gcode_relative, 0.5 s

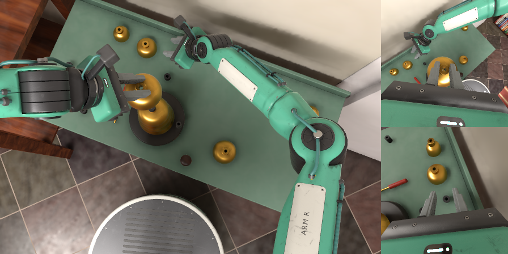R 750 -12 67, 25 59 -77, 91 -41 -1, 36. L 541 13 389, 29 -58 -76, -89 -45 0, 21. Base. Camera 368 -99 1081, 14 1 -99, 9 -100 1

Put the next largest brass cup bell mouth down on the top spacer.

T1 G91 G1 X0.3 Y-0.2 Z0.0
T2 G91 G1 X1.0 Y-0.4 Z-22.9 A0.0 B0.0 C0.0 S0.0
